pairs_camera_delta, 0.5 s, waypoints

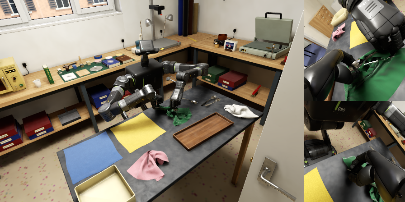R 25 45 1343, 8 84 54, 42 -52 74, 13, tips 15 33 124, 24 61 125, 6 61 126, -10 40 66, -21 39 60. L 160 43 1291, 8 84 54, 51 -50 70, 2, tips 17 -39 123, 24 -59 125, 6 -53 125, -10 -42 56, -22 -41 51. Base. Camera 823, -8 -84 -54

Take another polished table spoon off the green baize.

R: position x=+0 y=+0 z=+0 grip=-13 thumb thumb_x=+0 thumb_y=+7 thumb_z=+0 index index_x=+0 index_y=-10 index_z=+0 middle middle_x=+0 middle_y=-9 middle_z=+0 ring ring_x=+0 ring_y=+0 ring_z=+0 little little_x=+0 little_y=+0 little_z=+0 | L: position x=+0 y=+0 z=+0 grip=-2 thumb thumb_x=+1 thumb_y=-15 thumb_z=-6 index index_x=-1 index_y=+7 index_z=-3 middle middle_x=-1 middle_y=+9 middle_z=-5 ring ring_x=+0 ring_y=+0 ring_z=+0 little little_x=+1 little_y=+1 little_z=+1 | base forward=+0 left=+0 turn_left=+0.0
